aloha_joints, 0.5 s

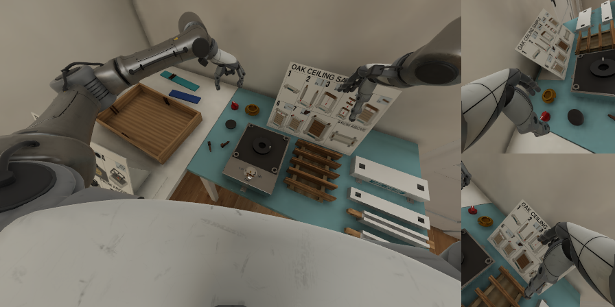R joints 65 84 -53 123 -112 72 -121, 541 -278 316, 0 0 -100, 100 0 0, 104, tips 9 -10 133, 25 112 135, 7 113 135, -11 113 131. L joints 57 48 -50 104 76 -64 -2, 671 116 217, -1 0 -100, -47 88 1, 75, tips 11 -5 134, 25 -96 136, 6 -97 135, -10 -44 72. Torso joints 785. Base. Head 10 62. Camera 119 10 665, 46 8 -88, 18 -98 0
[0.996, 0.841, -0.873, 1.809, 1.332, -1.115, -0.038, 0.72, 0.011, -0.005, 0.134, 0.025, -0.096, 0.136, 0.006, -0.097, 0.135, -0.010, -0.044, 0.072, 1.134, 1.463, -0.920, 2.144, -1.949, 1.260, -2.115, 1.00, 0.009, -0.010, 0.133, 0.025, 0.112, 0.135, 0.007, 0.113, 0.135, -0.011, 0.113, 0.131, 0.785, 0.000, 0.000, 0.000, 0.176, 1.082]

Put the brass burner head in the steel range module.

[1.101, 0.547, -0.940, 1.366, 1.459, -1.098, -0.476, 0.72, 0.011, -0.005, 0.134, 0.025, -0.096, 0.136, 0.006, -0.097, 0.135, -0.010, -0.044, 0.072, 1.133, 1.465, -0.919, 2.145, -1.947, 1.257, -2.115, 1.00, 0.009, -0.010, 0.133, 0.025, 0.112, 0.135, 0.007, 0.113, 0.135, -0.011, 0.113, 0.131, 0.785, 0.000, 0.000, 0.000, 0.178, 1.081]
